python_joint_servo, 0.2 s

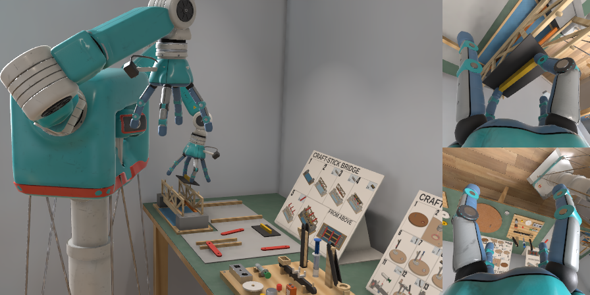R joints 67 92 -28 121 -61 113 145, 310 -371 480, 0 0 -100, 0 100 0, 126, tips 0 -73 123, 72 0 123, 0 72 123, -72 0 123. L joints -31 119 -23 113 -65 43 -65, 172 554 153, -22 -10 -97, 45 -89 -1, 74, tips 0 44 123, 81 0 120, 0 -44 123, -75 0 122. Torso joints 567. Base. Camera 541 -1416 633, -12 98 -18, 99 13 2
right.servo_j([1.167, 1.600, -0.486, 2.105, -1.061, 1.978, 2.524])
right.gripper.move(0.126)
right.move_thumb(0.000, -0.073, 0.123)
right.move_index(0.072, 0.000, 0.123)
right.move_middle(0.000, 0.072, 0.123)
right.move_ring(-0.072, 0.000, 0.123)
left.servo_j([-0.539, 2.075, -0.396, 1.972, -1.127, 0.750, -1.132])
left.gripper.move(0.074)
left.move_thumb(0.000, 0.044, 0.123)
left.move_index(0.081, 0.000, 0.120)
left.move_middle(0.000, -0.044, 0.123)
left.move_ring(-0.075, 0.000, 0.122)
torso.move(0.567)
base.move(0.000, 0.000, 0.000)

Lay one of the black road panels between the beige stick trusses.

right.servo_j([1.165, 1.602, -0.486, 2.104, -1.062, 1.977, 2.522])
left.servo_j([-0.492, 2.117, -0.574, 1.926, -0.986, 0.687, -1.339])
left.gripper.move(0.060)
left.move_thumb(0.000, 0.027, 0.120)
left.move_index(0.085, 0.000, 0.117)
left.move_middle(0.000, -0.021, 0.118)
